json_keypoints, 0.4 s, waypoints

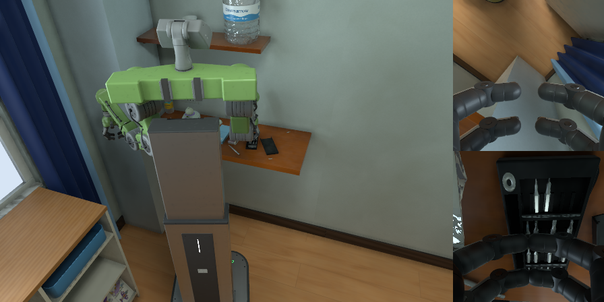R 508 -245 936, -34 4 -94, -12 -99 0, 0, tips 18 -7 130, 18 7 130, -18 6 130, -18 -6 130. L 367 484 1070, 1 0 -100, -34 94 0, 14, tips 18 15 131, 18 -14 130, -18 -14 130, -18 15 130. Base. Camera -1094 -211 2093, 79 5 -61, 3 -100 -4
{"right": {"points": [549.4, -250.1, 1049.0, 509.7, -235.4, 936.3, 507.3, -255.3, 936.3], "thumb": [18.4, -6.8, 129.9], "index": [18.4, 7.3, 130.1], "middle": [-18.4, 6.1, 129.7], "ring": [-18.4, -5.7, 129.6]}, "left": {"points": [366.3, 484.2, 1189.7, 361.5, 500.1, 1069.6, 373.0, 468.2, 1069.7], "thumb": [18.4, 15.4, 130.7], "index": [18.4, -14.5, 130.2], "middle": [-18.4, -14.5, 130.2], "ring": [-18.4, 14.5, 130.2]}, "base": [0.0, 0.0, 0.000]}

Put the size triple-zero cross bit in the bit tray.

{"right": {"points": [548.8, -250.2, 1049.4, 510.8, -234.2, 936.2, 508.2, -256.3, 936.1], "thumb": [18.4, -8.9, 130.0], "index": [18.4, 9.5, 130.2], "middle": [-18.4, 8.8, 130.0], "ring": [-18.4, -8.4, 129.9]}, "left": {"points": [367.8, 484.5, 1189.6, 362.2, 499.8, 1069.6, 373.6, 467.7, 1069.7], "thumb": [18.4, 16.2, 129.1], "index": [18.4, -14.7, 130.3], "middle": [-18.4, -14.7, 130.3], "ring": [-18.4, 14.8, 130.3]}, "base": [0.0, -0.1, 0.000]}
